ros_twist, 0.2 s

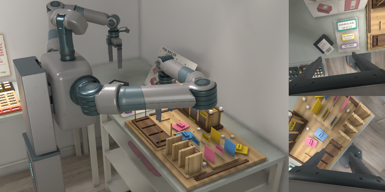R 454 -156 209, 0 0 -100, -88 -48 0, 100. L 455 445 269, 0 0 -100, 0 -100 0, 128. Base. Camera -306 -1423 1040, 41 80 -45, 89 -46 -1

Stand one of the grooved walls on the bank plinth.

right_twist: {linear: {x: 0.004, y: -0.117, z: -0.113}, angular: {x: -0.04, y: 0.00, z: -0.67}}
right_gripper: {position: 0.100}
left_twist: {linear: {x: 0.000, y: 0.000, z: 0.000}, angular: {x: 0.00, y: 0.00, z: 0.00}}
left_gripper: {position: 0.128}
cmd_vel: {linear: {x: 0.000, y: 0.000}, angular: {z: 0.00}}
